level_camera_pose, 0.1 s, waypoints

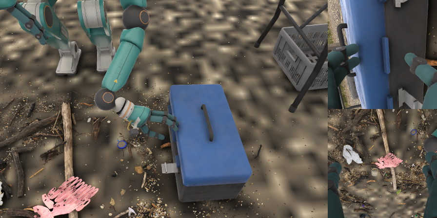R -391 402 602, 0 100 0, 100 0 9, 126, tips 0 -75 146, 12 74 147, -12 74 147. L 12 742 555, 84 53 -15, -52 85 8, 72, tips 0 45 145, 12 -44 147, -12 -44 147. Camera 908, 0 75 66, 100 0 0
R402601401500600500600500509126t500500500i500500500m500500500 L503685389584553485448585508072t500500500i500500500m500500500

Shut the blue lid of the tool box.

L499678389577563486438578509072m500501500
